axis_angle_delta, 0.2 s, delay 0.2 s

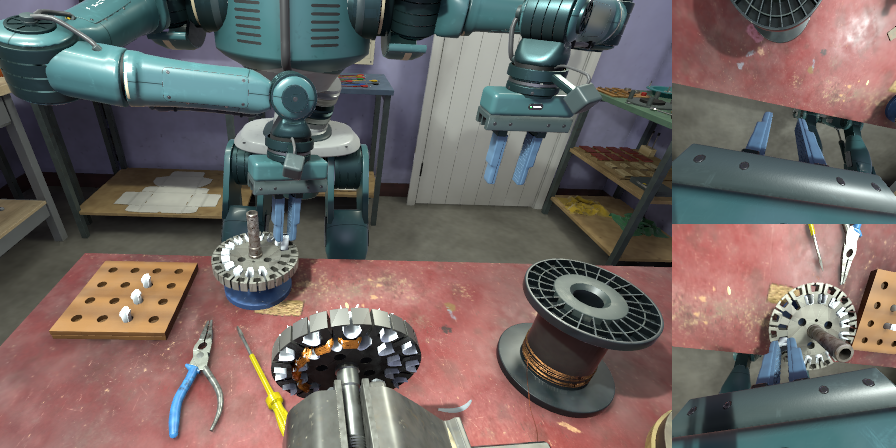R 340 12 96, 14 -6 -99, 38 -92 11, 11. L 332 341 206, -1 1 -100, 0 -100 -1, 33. Base. Camera 844 77 432, -85 3 -53, 0 100 4

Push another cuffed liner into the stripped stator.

right position: 0.4 -0.1 -0.3; rotation: 0.43 0.90 0.02 7.4; gripper: 0.7
left position: 0.0 0.0 0.0
base: 0.0 0.0 0.0
